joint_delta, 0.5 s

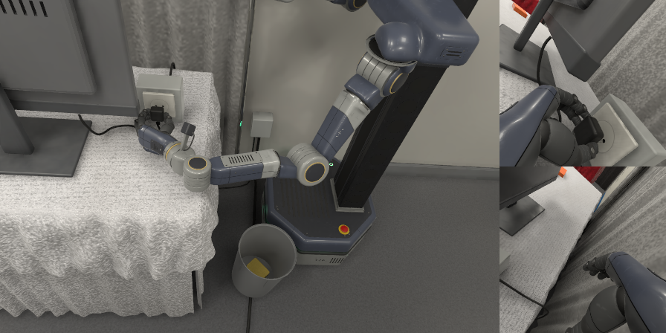R joints -30 107 18 46 -38 -112 2, 590 -47 1215, 0 0 -100, 100 0 0, 96, tips 15 -12 123, 21 106 124, 4 106 125, -13 107 122, -28 104 102. L joints 38 47 -26 51 102 -67 -3, 653 228 904, 6 -98 -17, -99 -5 -9, 30, tips 16 -23 124, 24 -68 125, 6 -67 125, -10 -43 56, -22 -42 51. Torso joints 468. Camera 477 972 1617, -8 -63 -77, -100 1 10

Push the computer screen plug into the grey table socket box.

R501502500497500501501500 L510511483519471499552485t500472491i498513496m500512496r500500500l500500500
